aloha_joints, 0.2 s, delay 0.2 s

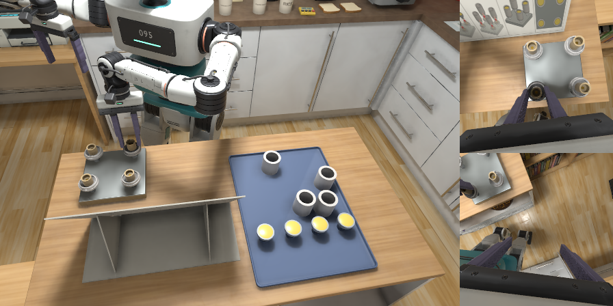R joints 110 69 -71 136 -56 109 -106, 259 -259 232, 0 0 -100, 0 -100 0, 128. L joints 93 17 -89 112 82 -99 128, 393 44 97, 20 13 -97, 55 -84 0, 42. Torso joints 366. Base. Camera 928 560 837, -63 -20 -75, -35 93 5
[1.620, 0.290, -1.560, 1.962, 1.438, -1.726, 2.240, 0.33, 1.923, 1.206, -1.242, 2.379, -0.980, 1.908, -1.843, 1.00, 0.366, 0.000, 0.000, 0.000]

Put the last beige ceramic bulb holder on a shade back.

[1.579, 0.357, -1.504, 1.908, 1.518, -1.681, 2.126, 0.33, 1.923, 1.207, -1.242, 2.379, -0.980, 1.908, -1.844, 1.00, 0.366, 0.000, 0.000, 0.000]
